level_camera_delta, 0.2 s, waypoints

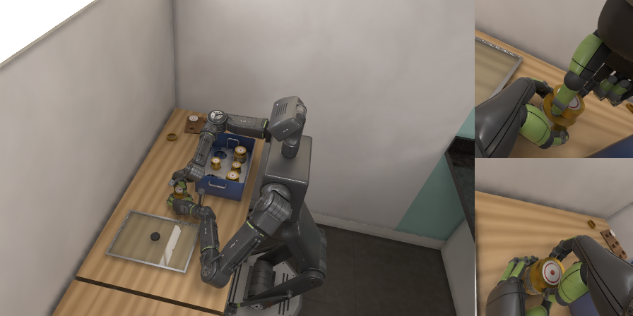R -156 1256 1125, -1 100 0, -59 -1 81, 51, tips 10 13 124, 24 79 125, 7 80 125, -10 43 56, -22 42 51. L -155 1305 1125, -14 44 89, 99 -1 16, 61, tips 15 -9 124, 23 -84 125, 7 -85 125, -10 -43 56, -22 -42 51. Base. Camera 1348, 6 68 73, 100 -9 0

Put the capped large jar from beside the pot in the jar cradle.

R500500500501515499485t510532493i498486498m499485497r500499500l501499501 L500500499500499500486t503469494i499516498m500515497r500500500l500500500 B500500500
